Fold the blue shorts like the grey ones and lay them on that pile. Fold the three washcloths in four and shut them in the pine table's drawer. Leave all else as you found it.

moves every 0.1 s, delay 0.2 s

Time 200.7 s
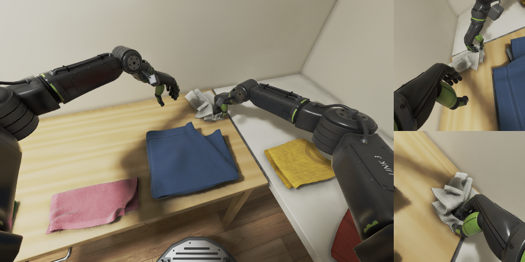C549 R525633395498600503450497586013t515527625i521553626m504557626r487558622l472560609e578569310 L469603382499600503427501432044t515483624i521424625m504423626r488423622l472422609e405554306 E500549

Rt500508499m500495500r500495500l501495500
Rt500503499m500495500r500494500l500495500
Rt501511497i499496499m500498499r500494500l500494500
Rt502525491i498489495m501495496
Rt504538484i498482492m501492495
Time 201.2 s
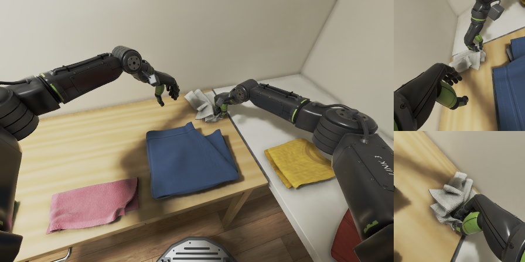C549 R525633395498600503450497586004t515531625i521549625m504550626r487549622l472551609e578569310 L469603382499600503427501432044t515483624i521424625m504423626r488423622l472422609e405554306 E500549

Rt505541481i498481491m501490495
Rm501491495
Rt505540480i498481490
Rt505541480i497480490m501489495
R500504499
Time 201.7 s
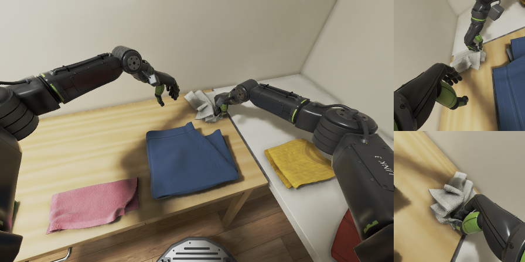C549 R525633395498600503450497587001t515533625i521548625m504550625r487547622l472549609e578569310 L469603382499600503427501432044t515483624i521424625m504423626r488423622l472422609e405554306 E500549

hold
R500505499
R500505499
R500504499
R500504499
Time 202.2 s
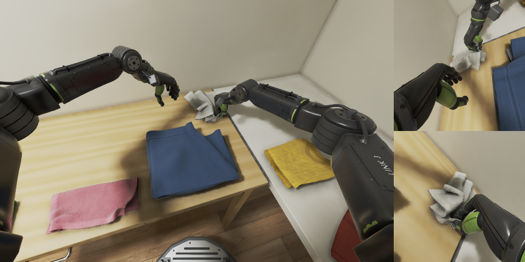C549 R525633395498600503450496587001t516534625i522549625m505550626r487547622l472549609e578570310 L469603382499600503427501432044t515483624i521424625m504423626r488423622l472422609e405554306 E500549

hold
R500504499
hold
R500504499
R499504499
hold
